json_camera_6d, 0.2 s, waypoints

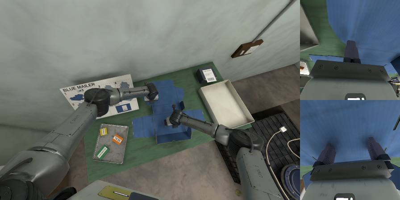R 160 167 867, 0 36 93, 99 -13 5, 90. L 7 5 894, 0 37 93, 99 -13 5, 0. Base. Head 13 69. Camera 883, 0 -36 -93
{"right": {"position": [0.160, 0.167, 0.867], "rotation": [-0.141, -0.922, 0.361, 0.990, -0.131, 0.052], "gripper": 0.090}, "left": {"position": [0.007, 0.005, 0.894], "rotation": [-0.136, -0.921, 0.364, 0.991, -0.126, 0.050], "gripper": 0.000}, "base": [0.000, 0.000, 0.000], "head": [0.230, 1.200]}

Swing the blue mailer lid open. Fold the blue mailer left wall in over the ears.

{"right": {"position": [0.160, 0.170, 0.874], "rotation": [-0.132, -0.923, 0.361, 0.991, -0.123, 0.049], "gripper": 0.090}, "left": {"position": [0.009, 0.018, 0.903], "rotation": [-0.136, -0.924, 0.357, 0.991, -0.127, 0.049], "gripper": 0.000}, "base": [0.000, 0.000, 0.000], "head": [0.230, 1.200]}
